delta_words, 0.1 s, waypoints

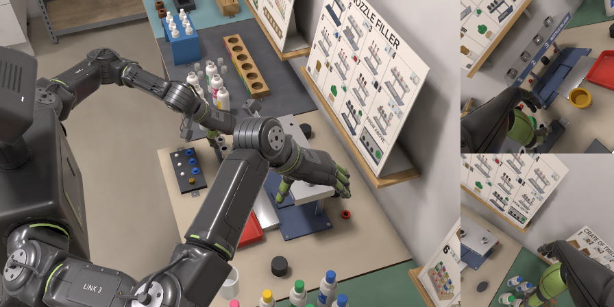R 112 757 585, 0 100 0, 96 0 27, 96, tips 15 -12 123, 21 106 124, 4 106 125, -13 107 122, -28 104 102. L -66 1034 973, 2 99 10, -100 2 -1, 38, tips 15 -20 124, 24 -73 125, 6 -73 125, -10 -40 65, -21 -39 59. Base. Camera 1151, -4 74 67, 100 5 0

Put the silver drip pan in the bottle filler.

R right 0 L left 8 down 4 away 15 tipnear 5 tipleft 1 close 1t500500501i500499500m500499500r500499500l500500500 B500501500
